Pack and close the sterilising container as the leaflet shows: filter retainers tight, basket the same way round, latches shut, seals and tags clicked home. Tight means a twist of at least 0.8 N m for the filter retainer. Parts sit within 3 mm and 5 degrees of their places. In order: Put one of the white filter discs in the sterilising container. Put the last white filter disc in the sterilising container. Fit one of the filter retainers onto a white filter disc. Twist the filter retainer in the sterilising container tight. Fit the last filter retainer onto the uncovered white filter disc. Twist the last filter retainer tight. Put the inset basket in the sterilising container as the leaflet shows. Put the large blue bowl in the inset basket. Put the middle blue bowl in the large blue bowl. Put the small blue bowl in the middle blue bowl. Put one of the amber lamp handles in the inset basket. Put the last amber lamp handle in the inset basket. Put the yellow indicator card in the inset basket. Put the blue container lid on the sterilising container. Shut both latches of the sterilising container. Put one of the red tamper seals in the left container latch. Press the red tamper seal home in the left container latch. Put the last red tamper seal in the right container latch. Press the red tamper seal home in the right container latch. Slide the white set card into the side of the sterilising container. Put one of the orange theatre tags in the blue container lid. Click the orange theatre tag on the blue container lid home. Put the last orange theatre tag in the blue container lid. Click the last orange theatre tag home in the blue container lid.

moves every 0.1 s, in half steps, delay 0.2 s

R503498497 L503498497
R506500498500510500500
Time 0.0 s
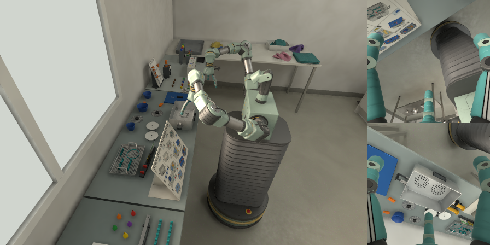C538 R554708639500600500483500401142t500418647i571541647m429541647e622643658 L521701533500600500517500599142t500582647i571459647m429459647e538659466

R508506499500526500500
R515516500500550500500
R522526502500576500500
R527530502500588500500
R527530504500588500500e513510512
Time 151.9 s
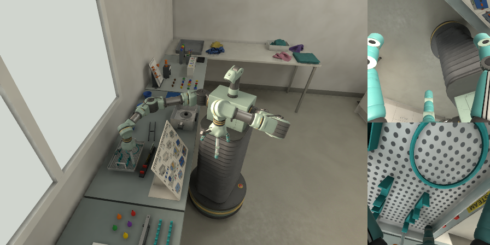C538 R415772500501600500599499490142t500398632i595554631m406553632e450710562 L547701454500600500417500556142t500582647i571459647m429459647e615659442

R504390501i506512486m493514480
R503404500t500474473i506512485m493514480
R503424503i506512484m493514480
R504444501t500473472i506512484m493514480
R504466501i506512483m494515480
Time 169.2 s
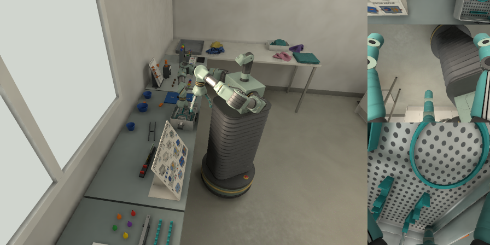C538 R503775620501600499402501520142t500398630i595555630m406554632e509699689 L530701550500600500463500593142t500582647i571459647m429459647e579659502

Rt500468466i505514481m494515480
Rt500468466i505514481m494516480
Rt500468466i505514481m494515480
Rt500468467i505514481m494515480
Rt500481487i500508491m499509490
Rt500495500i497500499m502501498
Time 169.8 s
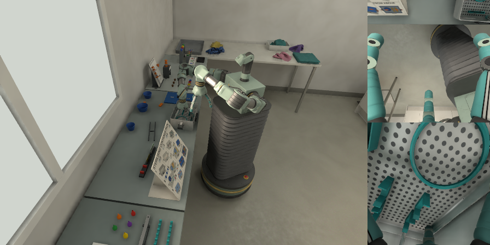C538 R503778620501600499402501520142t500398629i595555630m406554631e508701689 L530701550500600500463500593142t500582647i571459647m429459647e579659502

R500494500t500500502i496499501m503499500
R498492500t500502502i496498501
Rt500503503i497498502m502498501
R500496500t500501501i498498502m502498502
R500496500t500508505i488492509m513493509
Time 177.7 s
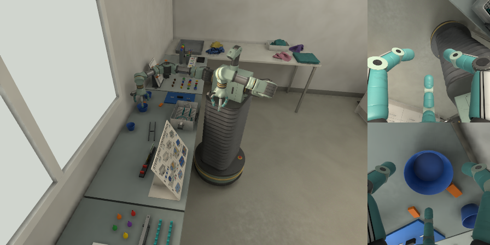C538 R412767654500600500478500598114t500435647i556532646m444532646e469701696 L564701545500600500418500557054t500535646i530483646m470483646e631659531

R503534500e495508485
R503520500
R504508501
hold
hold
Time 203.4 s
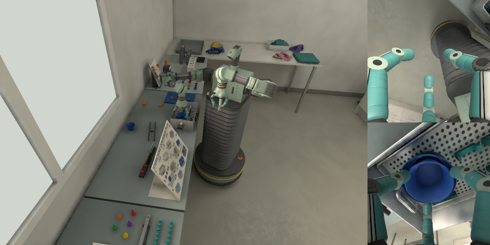C538 R501764606500600500595500532075t500459645i542521647m457522646e466710667 L564701545500600500418500557054t500535646i530483646m470483646e630659532

Rt500495501i496501500m504501500
Ri497501500m503501500
Rt500500499i494499500m505499500
Rt500505499i489496498m511495499
Rt500504500i491496499m509496499
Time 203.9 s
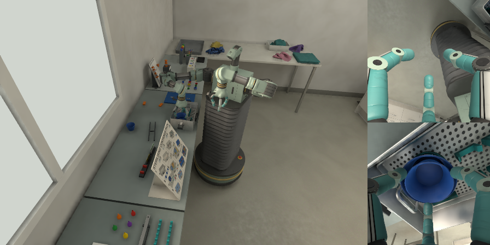C538 R501764606500600500595500532079t500454646i542522647m457523647e466710667 L564701545500600500418500557054t500535646i530483646m470483646e630659531

Rt500499500i497500499m504500499
Rt500492501i503504500m498503500
Rt500491500i505505500m496505500
Ri506506500m495505500
Ri504503500m496503500
Rm498501500
hold
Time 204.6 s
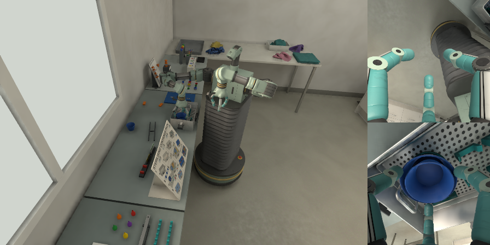C538 R501764606500600500595500532091t500446646i546527647m454527647e466710667 L563701545500600500418500557054t500535646i530483646m470483646e630659532

R503490500
R503476500
R503452500
R504428501
R506418503
R504426501
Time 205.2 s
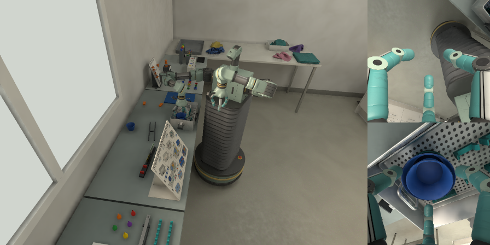C538 R501761606500600499595500531093t500446646i547527647m453527647e466709667 L563701545500600500418500557054t500535646i530483646m470483646e630659532

R504446501
hold
hold
hold
hold
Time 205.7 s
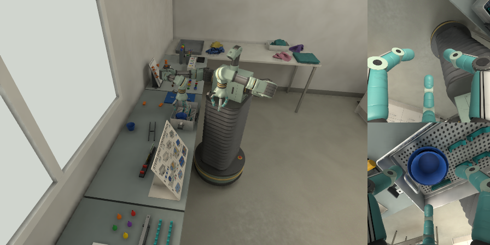C538 R501747607500600499595500531093t500446646i547527647m453527647e466701666 L564701545500600500418500557054t500535646i530483646m470483646e630659532

R486496512500510500500
R466494525500522500500
R437494545500540500500
R412492560499554501500
R395492572500566503500
R388490577500570503500
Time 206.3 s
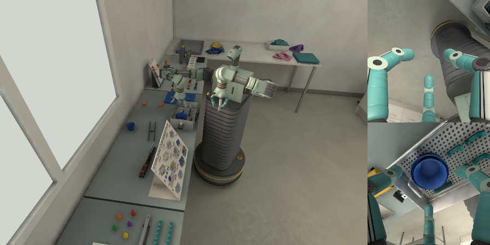C538 R496747610500600500598500521093t500446646i547527647m453527647e466701672 L564701545500600500418500557054t500535646i530483646m470483646e630659532

R387490578500572503500
R388490577499572501500
R398492572499566501500
R412492563500558503500
R434494548501544501500
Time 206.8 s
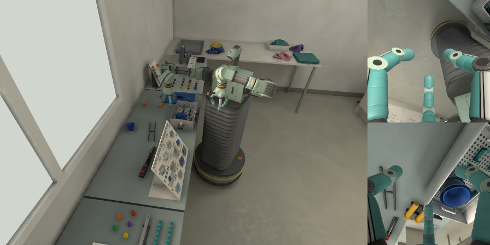C538 R472745626499600499595501469093t500446646i547527647m453527647e469702695 L563701545500600500418500557054t500535646i530483646m470483646e631659531

R453494533501530501500
R475496518501516501500
hold
hold
hold
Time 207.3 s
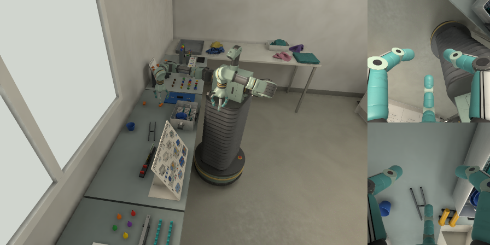C538 R457745636499600500581501441093t500446646i547527647m453527647e471702703 L563701545500600500418500557054t500535646i530483646m470483646e631659531

hold
R503488500e500490497 L504490501e496494502
R503476500e500476497 L504478501e497480500
R503458500e500460497 L504460501e496464499
R504444501e498450496 L504444501e494450500
R504432501e498444496 L504432501e496440504
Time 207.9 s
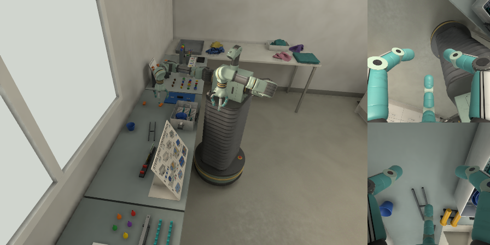C538 R456743636498600500580502441093t500446646i547527647m453527647e471700703 L564699545500600500418500557054t500535646i530483646m470483646e631658532

R504436501e498446496 L503436500e496442504
R503440500e498448496 L503442500e494446503
R503446500e498450496 L503450500e494452500
R503448500e498452496 L503450500e496452499
R503448500e498450496 L504450501e496450499
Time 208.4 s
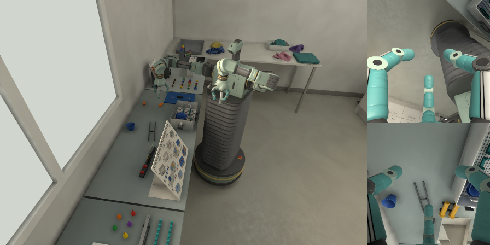C538 R457731636498600500580502441093t500446646i547527647m453527647e471689703 L564687545500600500418500557054t500535646i530483646m470483646e631645532

R503446500e500448497 L504446501e496448499
R503444500e500446497 L504446501e496448499
R504446501e500446497 L504448501e494450497
R504456501e500450500 L504458501e494458495
Re500466500 L504474501e496474496
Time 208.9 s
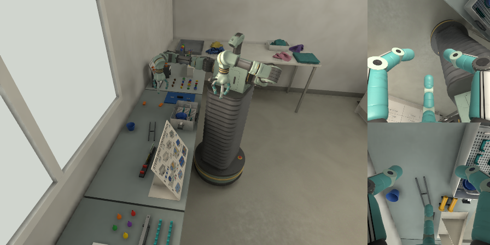C538 R456720636498600500580502441093t500446646i547527647m453527647e471678703 L564675545500600500418500557054t500535646i530483646m470483646e631634532

R503488500
hold
hold
hold
hold
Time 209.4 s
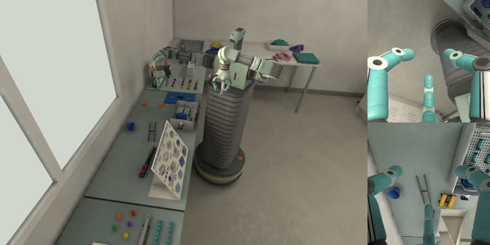C538 R457714636498600500580502441093t500446646i547527647m453527647e472671703 L564671545500600500418500557054t500535646i530483646m470483646e631629531

hold
B503501500
B509504500
B517508501
R501498493500500500500 B525512501
B532516501
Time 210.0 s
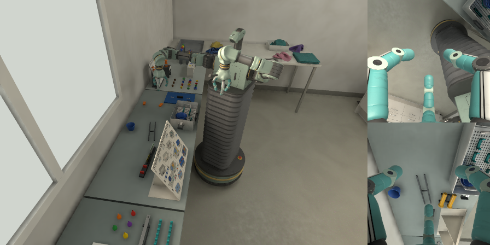C538 R456714635498600500580502441093t500446646i547527647m453527647e471671701 L563670544500600500418500557054t500535646i530483646m470483646e630629530

B538519501
L503498497 B543521501
B548523501
B550524502
B551524502
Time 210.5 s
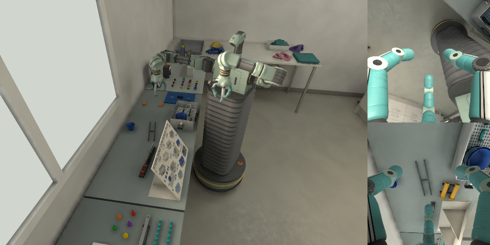C538 R453714613498600500581502441093t500446646i547527647m453527647e468671681 L561671523500600500418500557054t500535646i530483646m470483646e628629510

B552524502
B551524501
B549524501
B545522501
B540519502
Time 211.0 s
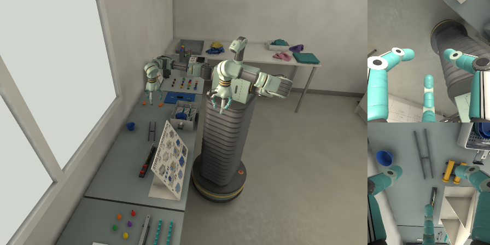C538 R448714582498600500581502441093t500446646i547527647m453527647e463671650 L556670492500600500417500556054t500535646i530483646m470483646e623628480

B534516501
B528513501
B520510500
B512506500
hold
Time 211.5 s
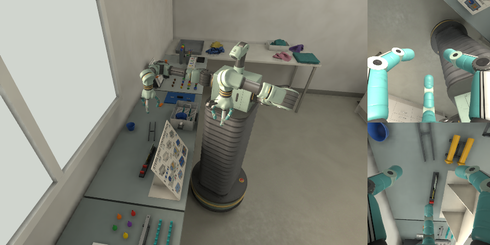C538 R445714559498600500581502442093t500446646i547527647m453527647e459671628 L553670469500600500417500556054t500535646i530483646m470483646e621628457

hold
R503496506
hold
hold
hold
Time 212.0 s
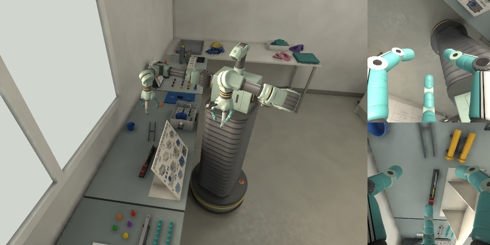C538 R445714557498600500581502442093t500446646i547527647m453527647e459671624 L553670467500600500417500556054t500535646i530483646m470483646e620628454

hold
hold
hold
hold
hold
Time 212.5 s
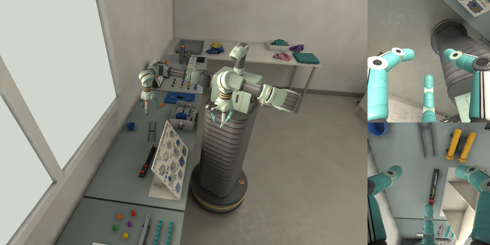C538 R444714556498600500581502442093t500446646i547527647m453527647e459671624 L553670466500600500417500556054t500535646i530483646m470483646e620628454

hold
R500500500500502500500t500501500i500499500m501500500
R489512509500508500500t500502500i497498500m503498500
R472528520500518500500t500510500i488493499m512493499
R449552537499534501500t500502500i498499500m502499500
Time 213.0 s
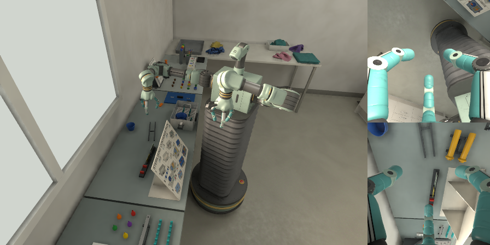C538 R444714556498600500581502442093t500446646i547527647m453527647e459671624 L553670466500600500417500556054t500535646i530483646m470483646e620628454

R430574547499546501500t500511499i487493498m513493498
R417588556499554501500t500498500i503502500m497502500
R412592557499556501500
R409594557500556503500m494503501
R409594557499558504500
